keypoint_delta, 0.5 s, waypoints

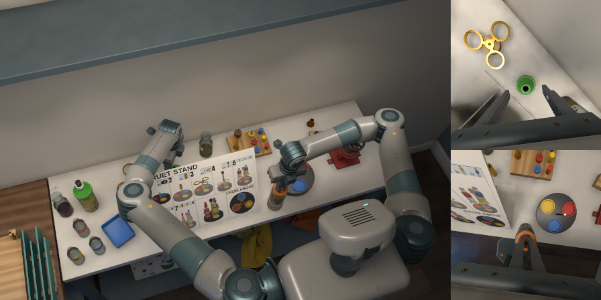R 274 1512 694, 0 100 0, 95 0 30, 11. L -137 1597 826, 0 100 0, 30 0 95, 87. Base. Camera 1678, 4 87 49, 100 -4 0

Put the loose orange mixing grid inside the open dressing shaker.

R500485500474499491528499509 L499547500501500499501500500 B500500500
